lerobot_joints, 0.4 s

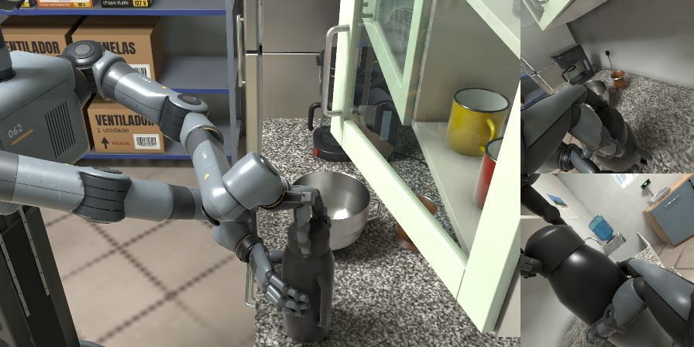R joints 84 -1 -107 48 -160 88 25, 702 37 139, 98 15 -15, 15 -99 1, 96, tips 17 -11 122, 29 109 121, 6 104 125, -18 106 121. L joints 80 8 -57 52 31 -113 137, 708 34 267, 30 0 -95, -6 -100 -2, 71, tips 18 -3 125, 28 -91 128, 6 -91 125, -16 -88 121. Torso joints 760. Camera 912 -745 963, -31 76 -57, 93 37 -1
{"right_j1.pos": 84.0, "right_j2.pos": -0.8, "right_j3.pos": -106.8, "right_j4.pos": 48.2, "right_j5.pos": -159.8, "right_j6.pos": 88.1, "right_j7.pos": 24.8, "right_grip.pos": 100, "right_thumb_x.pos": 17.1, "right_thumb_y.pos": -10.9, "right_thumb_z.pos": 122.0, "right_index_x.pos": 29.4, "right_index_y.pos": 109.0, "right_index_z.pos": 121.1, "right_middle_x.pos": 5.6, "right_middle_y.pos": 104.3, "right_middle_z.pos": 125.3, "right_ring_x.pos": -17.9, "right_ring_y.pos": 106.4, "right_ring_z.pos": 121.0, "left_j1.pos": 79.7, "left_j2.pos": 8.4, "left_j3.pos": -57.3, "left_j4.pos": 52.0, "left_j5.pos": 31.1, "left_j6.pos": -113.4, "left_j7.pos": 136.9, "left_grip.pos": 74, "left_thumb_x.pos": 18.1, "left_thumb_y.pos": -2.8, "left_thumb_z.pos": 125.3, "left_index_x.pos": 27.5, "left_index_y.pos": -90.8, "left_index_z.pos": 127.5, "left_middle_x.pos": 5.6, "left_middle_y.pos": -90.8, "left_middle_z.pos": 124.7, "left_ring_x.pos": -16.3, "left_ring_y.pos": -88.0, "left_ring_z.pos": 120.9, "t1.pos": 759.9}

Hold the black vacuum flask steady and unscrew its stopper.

{"right_j1.pos": 84.1, "right_j2.pos": -0.8, "right_j3.pos": -106.2, "right_j4.pos": 47.9, "right_j5.pos": -159.2, "right_j6.pos": 87.5, "right_j7.pos": 23.9, "right_grip.pos": 89, "right_thumb_x.pos": 15.5, "right_thumb_y.pos": 19.4, "right_thumb_z.pos": 123.8, "right_index_x.pos": 29.4, "right_index_y.pos": 83.0, "right_index_z.pos": 127.1, "right_middle_x.pos": 5.6, "right_middle_y.pos": 75.3, "right_middle_z.pos": 124.3, "right_ring_x.pos": -19.0, "right_ring_y.pos": 96.8, "right_ring_z.pos": 123.0, "left_j1.pos": 79.7, "left_j2.pos": 8.3, "left_j3.pos": -57.4, "left_j4.pos": 52.0, "left_j5.pos": 31.0, "left_j6.pos": -113.3, "left_j7.pos": 136.9, "left_grip.pos": 59, "left_thumb_x.pos": 20.1, "left_thumb_y.pos": -41.8, "left_thumb_z.pos": 122.3, "left_index_x.pos": 26.5, "left_index_y.pos": -73.8, "left_index_z.pos": 128.5, "left_middle_x.pos": 4.6, "left_middle_y.pos": -74.5, "left_middle_z.pos": 122.7, "left_ring_x.pos": -16.5, "left_ring_y.pos": -89.1, "left_ring_z.pos": 121.0, "t1.pos": 759.9}
